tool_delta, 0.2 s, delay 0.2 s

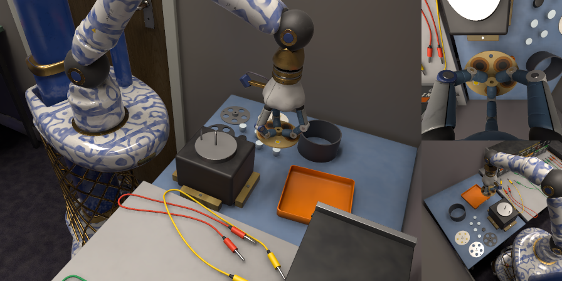R 148 557 668, -1 100 0, 86 1 52, 17, tips 0 -16 132, 14 8 132, -14 8 132. Base. Camera 1516, -1 65 76, 100 1 0

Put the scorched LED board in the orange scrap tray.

R435560529499499500485t500503498i494497497m506497496 B500500500
